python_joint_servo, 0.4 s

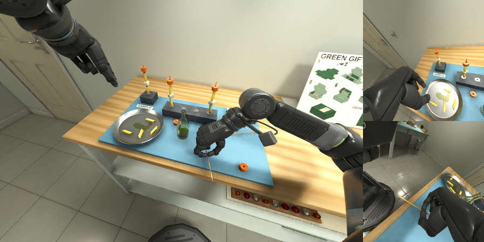R joints 82 58 -62 124 108 -73 -21, 361 -134 33, -11 1 -99, 7 100 0, 0, tips 18 39 106, 20 52 108, 6 44 64, -10 42 58, -22 41 52. L joints 149 39 -107 105 94 -79 89, 507 129 251, 9 -24 -97, -94 -34 0, 9, tips 15 -30 124, 15 -64 126, 7 -44 74, -10 -40 66, -21 -39 60. Torso joints 182. Base. Head -8 35. Camera 163 -13 407, 71 -11 -70, -14 -99 2
right.servo_j([1.426, 1.011, -1.084, 2.157, 1.889, -1.280, -0.365])
right.gripper.move(0.000)
right.move_thumb(0.018, 0.039, 0.106)
right.move_index(0.020, 0.052, 0.108)
right.move_middle(0.006, 0.044, 0.064)
right.move_ring(-0.010, 0.042, 0.058)
right.move_little(-0.022, 0.041, 0.052)
left.servo_j([2.596, 0.679, -1.861, 1.838, 1.647, -1.374, 1.562])
left.gripper.move(0.009)
left.move_thumb(0.015, -0.030, 0.124)
left.move_index(0.015, -0.064, 0.126)
left.move_middle(0.007, -0.044, 0.074)
left.move_ring(-0.010, -0.040, 0.066)
left.move_little(-0.021, -0.039, 0.060)
torso.move(0.182)
base.move(0.000, 0.000, 0.000)
head.move(-0.138, 0.611)

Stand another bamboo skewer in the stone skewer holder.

right.servo_j([1.527, 0.966, -1.097, 2.158, 1.864, -1.340, -0.384])
right.move_thumb(0.018, 0.042, 0.104)
right.move_index(0.020, 0.049, 0.106)
right.move_middle(0.006, 0.045, 0.065)
right.move_ring(-0.010, 0.041, 0.058)
right.move_little(-0.021, 0.041, 0.052)
left.servo_j([2.595, 0.679, -1.862, 1.839, 1.646, -1.373, 1.562])
left.gripper.move(0.010)
left.move_thumb(0.015, -0.029, 0.124)
left.move_little(-0.022, -0.039, 0.059)
